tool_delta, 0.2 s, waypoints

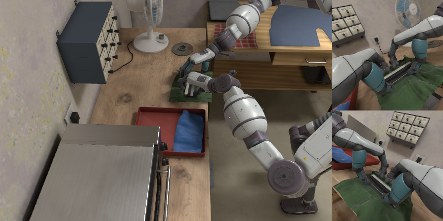R 87 997 1121, -34 89 -30, -88 -42 -24, 44, tips 21 25 153, 30 90 155, 6 91 155. L 76 998 1052, -28 89 36, 83 41 -38, 44, tips 21 -26 153, 30 -90 154, 6 -90 154. Base. Camera 1855, -3 74 67, 100 4 0

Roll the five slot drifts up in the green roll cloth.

R499503501500500500499t500501500m500500500 L500498501500500500501t500500500i500500500m500500500 B500500500
